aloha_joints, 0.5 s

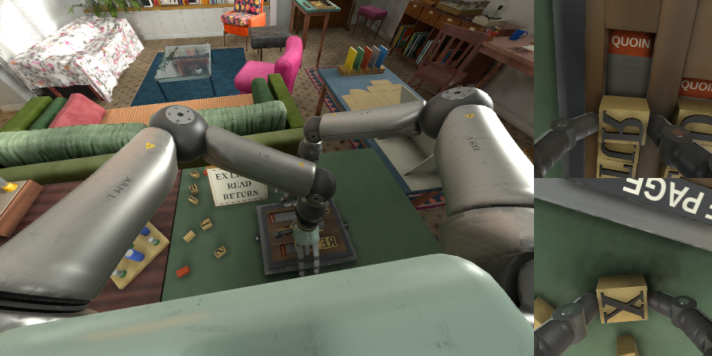R joints 91 36 -118 96 -61 -1 38, 519 -211 27, -1 3 -100, -36 93 3, 35, tips 0 -27 145, 23 102 129, 0 26 147, -23 102 129. L joints 90 -17 -111 97 -67 4 24, 277 -151 61, -14 0 -99, 99 0 -14, 33, tips 0 26 145, 23 -91 138, 0 -25 146, -23 -90 138. Torso joints 788. Base. Head -9 54. Camera 128 -14 684, 57 -9 -81, -15 -99 0
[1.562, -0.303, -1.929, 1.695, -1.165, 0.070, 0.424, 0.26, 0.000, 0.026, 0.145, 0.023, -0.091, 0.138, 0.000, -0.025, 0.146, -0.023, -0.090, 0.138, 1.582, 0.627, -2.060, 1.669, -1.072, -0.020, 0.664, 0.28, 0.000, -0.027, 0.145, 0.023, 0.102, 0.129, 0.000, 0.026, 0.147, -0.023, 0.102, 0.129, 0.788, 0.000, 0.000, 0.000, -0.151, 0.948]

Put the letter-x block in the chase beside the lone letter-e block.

[1.568, -0.355, -1.952, 1.726, -1.183, -0.030, 0.504, 0.28, 0.000, 0.027, 0.145, 0.023, -0.091, 0.137, 0.000, -0.027, 0.146, -0.023, -0.090, 0.138, 1.581, 0.627, -2.060, 1.668, -1.071, -0.021, 0.663, 0.14, 0.000, -0.021, 0.144, 0.023, 0.096, 0.134, 0.000, 0.019, 0.146, -0.023, 0.096, 0.134, 0.788, 0.000, 0.000, 0.000, -0.151, 0.948]
